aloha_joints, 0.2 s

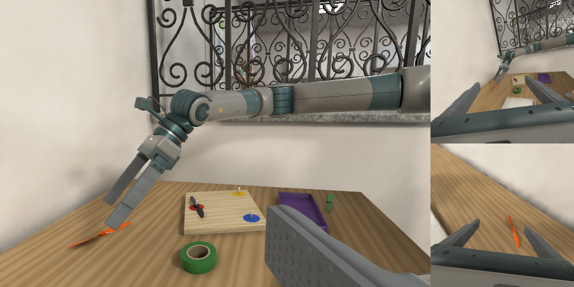R joints 86 24 -89 78 -108 47 29, 845 -28 72, 54 42 -73, 53 -85 -10, 128. L joints 37 44 0 87 -60 80 -56, 652 323 227, 29 -95 -7, -96 -29 -5, 128. Torso joints 586. Camera 606 381 277, 9 -98 -18, -100 -9 -1
[0.651, 0.760, -0.001, 1.526, -1.044, 1.399, -0.977, 1.00, 1.503, 0.428, -1.553, 1.354, -1.882, 0.823, 0.510, 1.00, 0.586]

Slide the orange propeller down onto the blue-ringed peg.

[0.656, 0.761, -0.002, 1.526, -1.043, 1.399, -0.972, 1.00, 1.549, 0.422, -1.644, 1.339, -1.921, 0.799, 0.575, 1.00, 0.582]
